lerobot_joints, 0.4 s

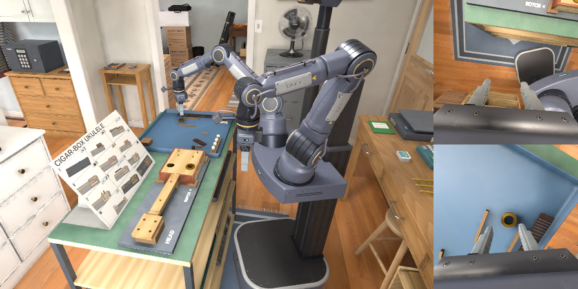R joints 25 43 -18 62 -4 65 -45, 490 -527 923, 0 1 -100, 17 -99 -1, 49. L joints 35 -11 26 109 -16 79 -24, 299 326 1117, 0 0 -100, -30 -96 0, 58. Torso joints 522. Base. Camera 480 1031 1606, -11 -85 -51, -99 14 -2
{"right_j1.pos": 24.9, "right_j2.pos": 43.2, "right_j3.pos": -17.8, "right_j4.pos": 62.2, "right_j5.pos": -3.8, "right_j6.pos": 64.5, "right_j7.pos": -45.1, "right_grip.pos": 45, "left_j1.pos": 34.6, "left_j2.pos": -11.1, "left_j3.pos": 25.8, "left_j4.pos": 108.5, "left_j5.pos": -15.6, "left_j6.pos": 79.1, "left_j7.pos": -23.6, "left_grip.pos": 53, "t1.pos": 521.7, "forward.pos": 0.0, "left.pos": 0.0, "turn_left.pos": 0.0}

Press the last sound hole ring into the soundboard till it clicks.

{"right_j1.pos": 26.4, "right_j2.pos": 45.0, "right_j3.pos": -17.4, "right_j4.pos": 61.4, "right_j5.pos": -3.7, "right_j6.pos": 62.9, "right_j7.pos": -46.7, "right_grip.pos": 48, "left_j1.pos": 34.6, "left_j2.pos": -11.2, "left_j3.pos": 25.8, "left_j4.pos": 108.6, "left_j5.pos": -15.7, "left_j6.pos": 79.1, "left_j7.pos": -23.6, "left_grip.pos": 53, "t1.pos": 521.8, "forward.pos": 0.0, "left.pos": -0.1, "turn_left.pos": 0.0}
